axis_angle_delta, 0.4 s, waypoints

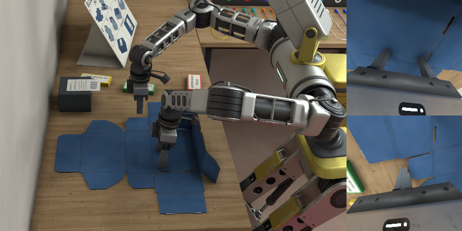R 516 -190 34, 0 0 -100, -1 100 0, 0. L 459 38 16, 14 0 -99, -1 100 0, 75. Base. Camera 595 1378 1093, -10 -82 -57, -99 9 5

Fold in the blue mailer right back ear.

right position: 0.1 0.9 -1.8; rotation: -0.54 0.57 0.62 0.1
left position: -0.1 0.1 -1.2; rotation: -0.29 0.65 -0.71 0.5; gripper: 7.5
base: 0.0 0.0 0.0
